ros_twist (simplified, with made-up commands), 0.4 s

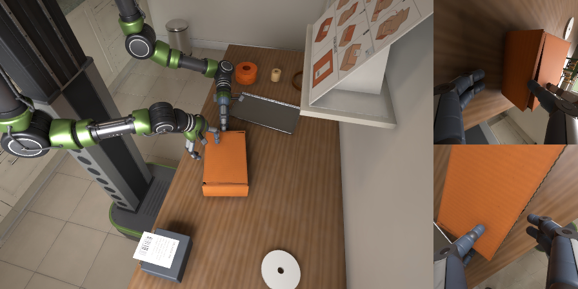R 410 -15 92, 25 7 -97, -64 -74 -21, 71, tips 0 -45 145, 12 44 147, -12 43 147. L 436 131 56, 18 -65 -74, 19 -72 67, 72, tips 0 46 145, 12 -43 146, -12 -44 147. Base. Camera 623 -503 812, -20 57 -80, 96 28 -4

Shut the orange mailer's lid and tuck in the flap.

right_twist: {linear: {x: -0.002, y: 0.000, z: -0.007}, angular: {x: 0.00, y: 0.00, z: 0.00}}
right_gripper: {position: 0.073}
right_thumb: {thumb_x: 0.000, thumb_y: 0.000, thumb_z: 0.000}
right_index: {index_x: 0.000, index_y: 0.000, index_z: 0.000}
right_middle: {middle_x: 0.000, middle_y: 0.000, middle_z: 0.000}
left_twist: {linear: {x: 0.000, y: 0.000, z: 0.000}, angular: {x: 0.00, y: 0.00, z: 0.00}}
left_gripper: {position: 0.057}
left_thumb: {thumb_x: 0.000, thumb_y: -0.003, thumb_z: 0.000}
left_index: {index_x: 0.000, index_y: 0.000, index_z: 0.000}
left_middle: {middle_x: 0.000, middle_y: 0.000, middle_z: 0.000}
cmd_vel: {linear: {x: 0.000, y: 0.000}, angular: {z: 0.000}}
